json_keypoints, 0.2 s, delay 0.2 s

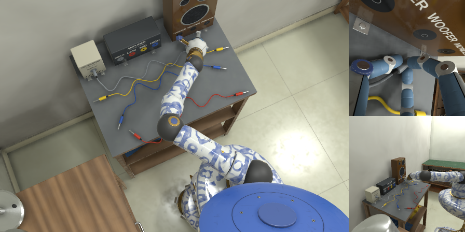R 728 -70 22, 69 -38 -62, -14 -90 40, 10, tips 0 -16 146, 8 5 144, -12 8 146. Base. Camera -1 332 1570, 27 -11 -96, -36 -93 0
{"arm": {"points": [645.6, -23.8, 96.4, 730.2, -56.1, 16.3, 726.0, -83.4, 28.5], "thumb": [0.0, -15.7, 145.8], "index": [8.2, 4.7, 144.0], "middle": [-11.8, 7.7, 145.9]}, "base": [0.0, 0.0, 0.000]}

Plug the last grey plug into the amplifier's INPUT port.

{"arm": {"points": [625.9, -44.5, 98.7, 717.3, -56.9, 21.3, 719.4, -75.1, 29.3], "thumb": [0.0, -9.7, 143.8], "index": [5.1, 3.1, 142.5], "middle": [-6.7, 1.8, 142.8]}, "base": [0.1, 0.1, 0.000]}
